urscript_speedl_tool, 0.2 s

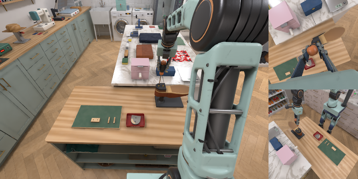R 178 416 628, 7 96 29, 98 -1 -21, 32. Base. Camera 765, 0 69 72, 100 0 0

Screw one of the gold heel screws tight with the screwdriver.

speedl(in_tool([-0.001, 0.011, 0.003, 0.51, -0.01, -1.87]), a=5)
rq_move(255)
set_base([0.000, 0.000, 0.00])
